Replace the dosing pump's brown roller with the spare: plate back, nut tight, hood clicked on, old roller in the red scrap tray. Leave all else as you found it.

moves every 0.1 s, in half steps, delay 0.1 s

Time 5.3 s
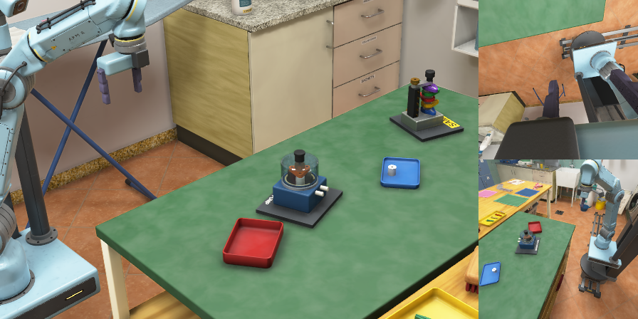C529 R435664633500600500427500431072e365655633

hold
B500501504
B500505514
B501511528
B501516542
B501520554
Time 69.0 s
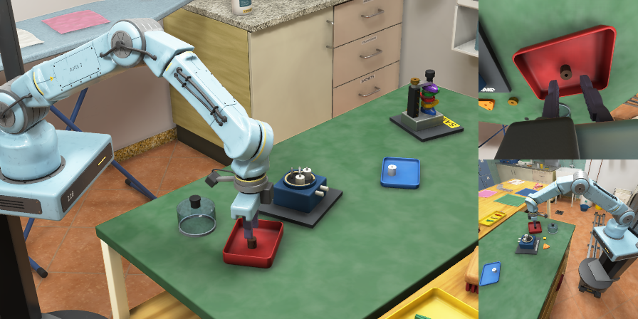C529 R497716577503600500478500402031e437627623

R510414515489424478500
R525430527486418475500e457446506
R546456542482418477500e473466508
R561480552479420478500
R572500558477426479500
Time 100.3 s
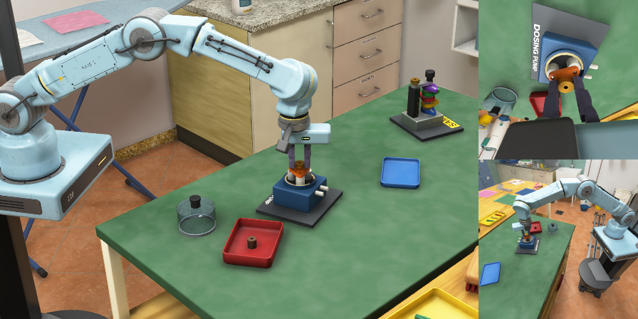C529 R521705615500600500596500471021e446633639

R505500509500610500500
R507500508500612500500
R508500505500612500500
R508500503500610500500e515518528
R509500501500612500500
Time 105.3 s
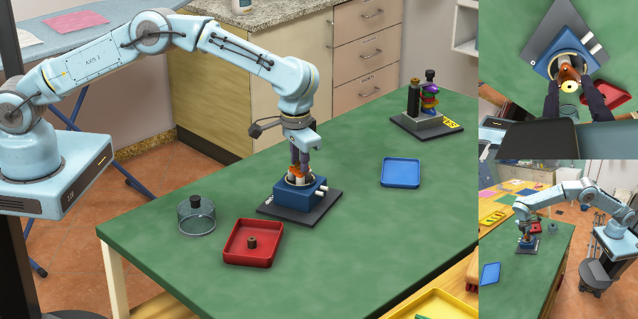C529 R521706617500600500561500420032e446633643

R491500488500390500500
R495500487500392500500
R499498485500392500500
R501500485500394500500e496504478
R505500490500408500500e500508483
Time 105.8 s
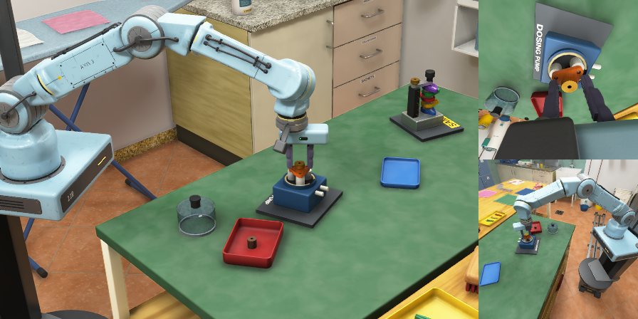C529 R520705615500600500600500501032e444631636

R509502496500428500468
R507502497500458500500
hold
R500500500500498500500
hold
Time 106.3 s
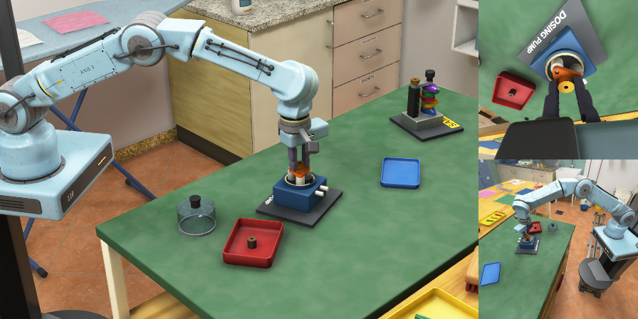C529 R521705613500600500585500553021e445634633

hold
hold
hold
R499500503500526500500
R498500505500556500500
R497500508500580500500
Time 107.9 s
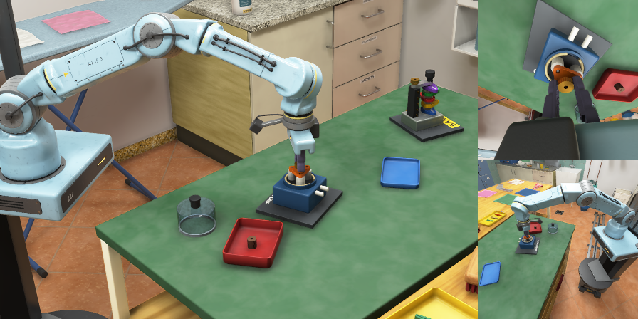C529 R524706617500600500492500400021e450638648

R509500496500612500500
R509500495499612498500
R506500493499610498500
R505500492500612500500
R503500492500612500500
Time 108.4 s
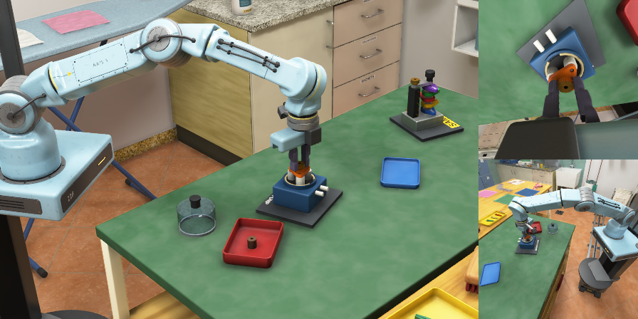C529 R526706615500600500410500457021e453644650

R501500491500612500500
R498500490502612499500
R496500491500612500500
R495500491500612500500e506516515
R493500492499610498500e507514519
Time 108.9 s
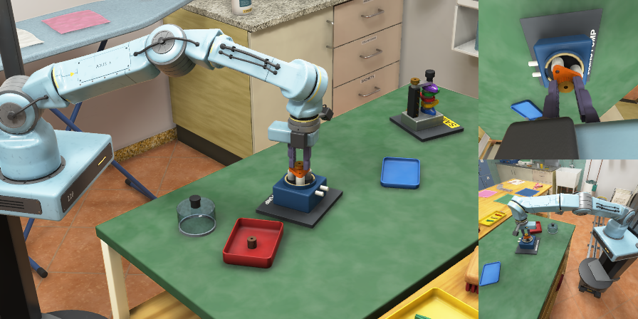C529 R526706613499600500413499549021e454648651

R492500495499610498500e508512521
R492500495500612500500
R490500497500612500500
R489500500499614498500
R492500501499598498500
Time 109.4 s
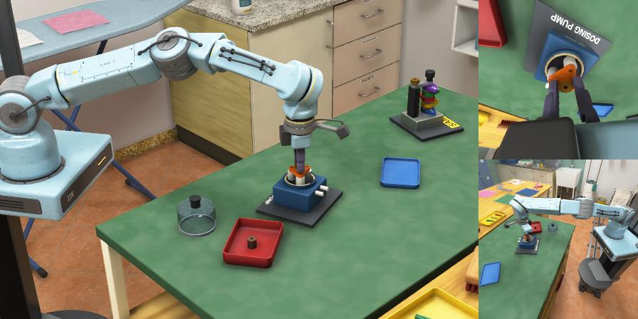C529 R523706612500600500511500599021e456652657

R493500503500576500511
R496500501500544500500
R498500501499518498500
hold
R500500500500500500500
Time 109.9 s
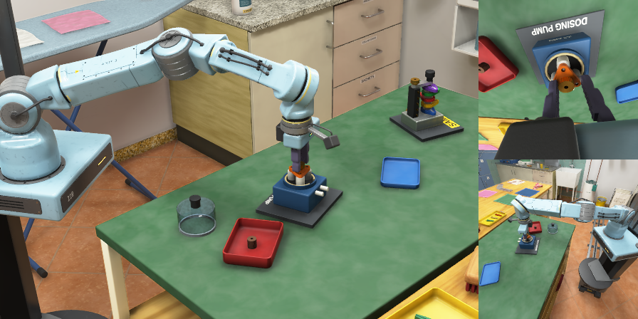C529 R522706612500600500547500588032e456653660

hold
hold
R502500495500474500500
R503500490500444500500
R507500491500416500500
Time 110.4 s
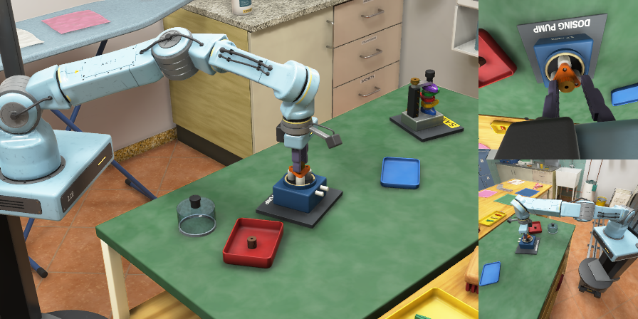C529 R523706611500600500535500594032e456653659

R512500498500398500500
R514500503500392500500e498496477
R515498505498390501500e499500481
R514500508498390501500
R510500509500388500500
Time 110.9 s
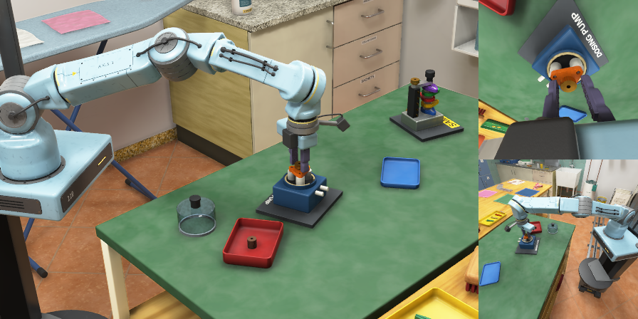C529 R526706612500600500434500575032e455650652

R506500510500388500500
R505500513501390502500
R504498516500390500500
R501500515500390500500
R495500515498390501500
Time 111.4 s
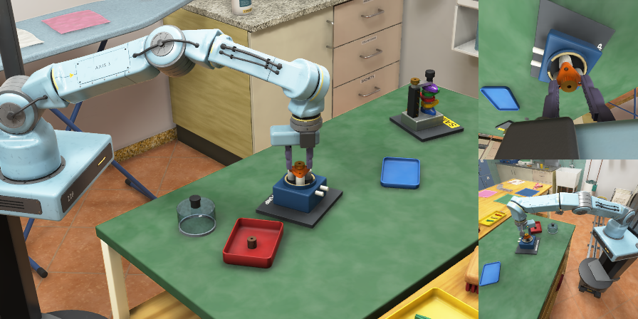C529 R527706615500600500401500489032e454647649

R494500513498388501500e492478507
R490498513500388500500e491476505
R489500511500388500500
R488500507500390500500
R486500503498390501500
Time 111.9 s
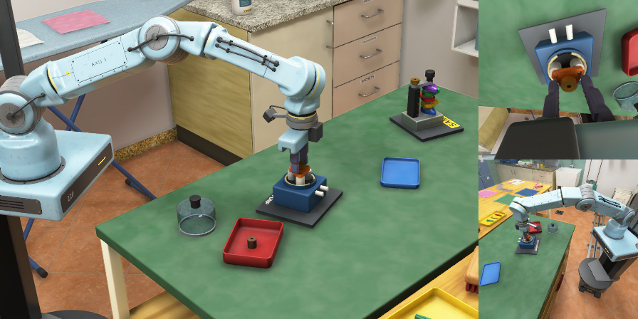C529 R525706618500600500471500404032e451639649

R485500499498388501500
R484500498500388500500
R485498495500388500500
R486500492500388500500
R490500491500390500500
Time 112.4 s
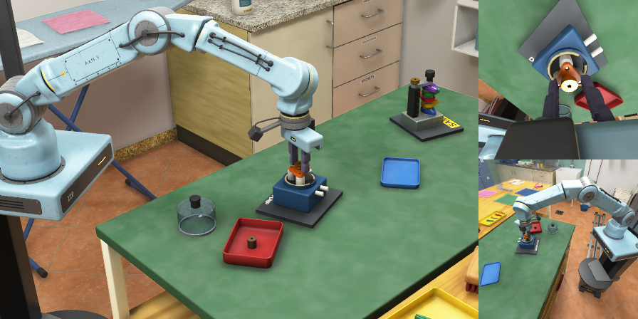C529 R521706617500600500561500421032e447633645

R493500488500390500500
R497498486500394500500e493496477
R497500486500394500500
R499500487500394500500
R504500488500410500500
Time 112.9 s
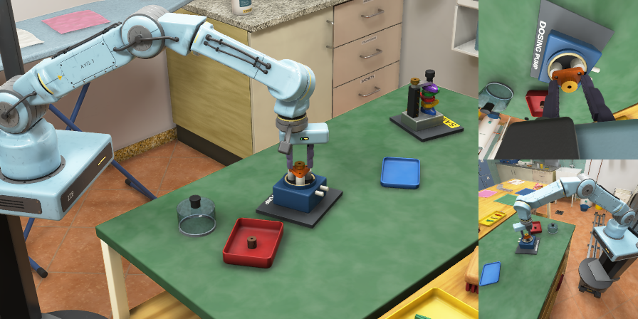C529 R520706614500600500598500520032e444631635

R510500494500428500468
R510502498500456500500
hold
hold
hold
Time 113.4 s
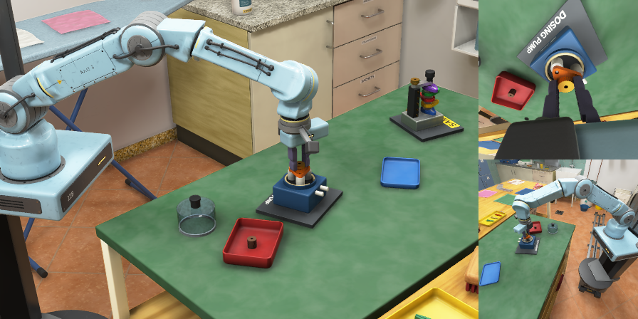C529 R521706613500600500585500553021e445634633

hold
hold
hold
R499502503500524500500
R498502505500552500500
R497502508500578500500
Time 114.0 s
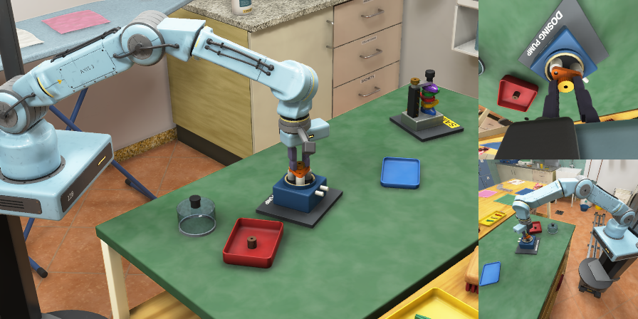C529 R521706613500600500591500542021e445633633

R497502510500598500500
R500504511500606500500
R502504510500608500500
R504504509500608500500
R505504509500608500500e511510534
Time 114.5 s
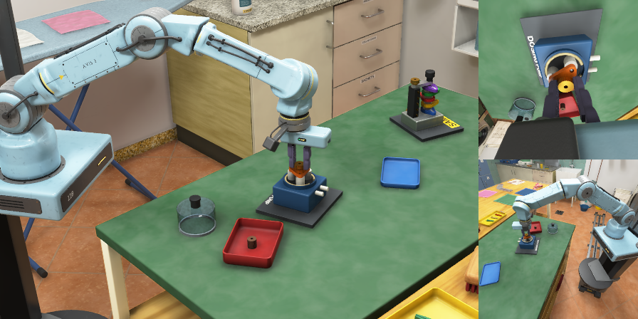C529 R522706616500600500582500443021e446633641

R507504508500610500500
R508506505500610500500
R508506503500608500500
R509506501500610500500
R508506499500610500500
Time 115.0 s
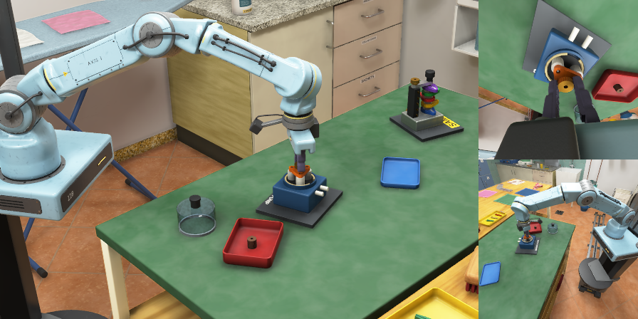C529 R524706617500600500504500400021e449636646

R509508496500610500500
R509508495500610500500
R506508493500610500500
R506508493502610499500
R503508492502610499500e511528511
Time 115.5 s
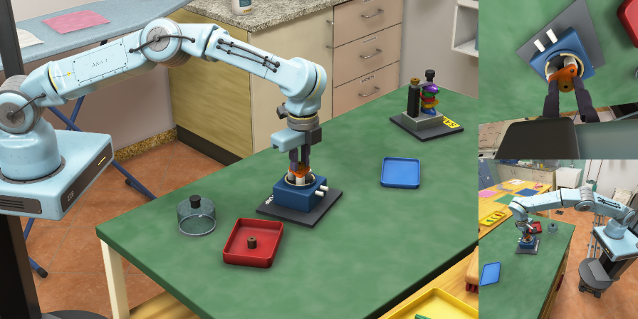C529 R526706616500600500416500446021e452642649

R501510491500608500500
R499510492502608499500
R498510490502610499500
R496510491500606500500
R495510493500598500500
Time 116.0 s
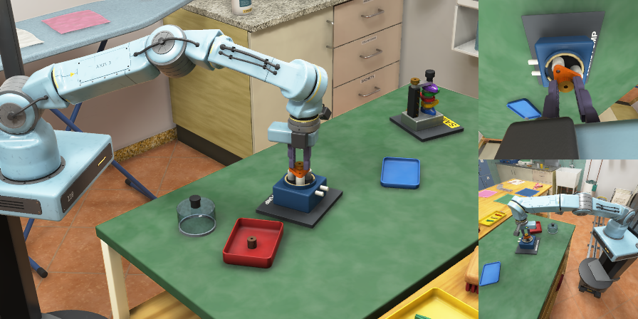C529 R526706613500600500415500552021e455649652

R494510496500588500500
R494510496500578500500
R495510498500574500500
R493510498500576500500e506514521
R493510498500578500500
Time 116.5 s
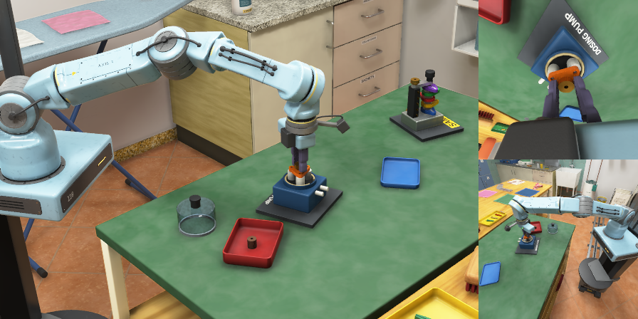C529 R524706612500600500473500596022e456651655

R494510500500574500500
R494508500500566500500
R494508502500556500500
R496508501500534500500
hold
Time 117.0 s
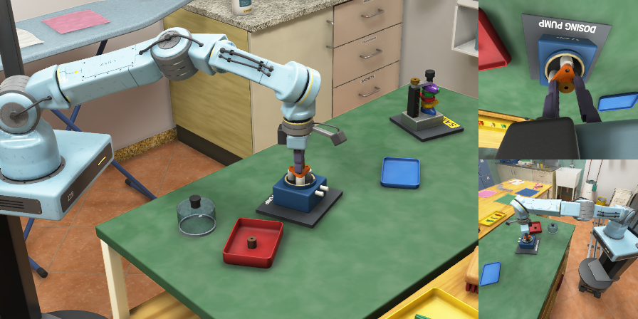C529 R523706612500600500524500597022e456652658

hold
R498506501500514500500
R498506501500530500500
R498506501500536500500
R498506501500534500500
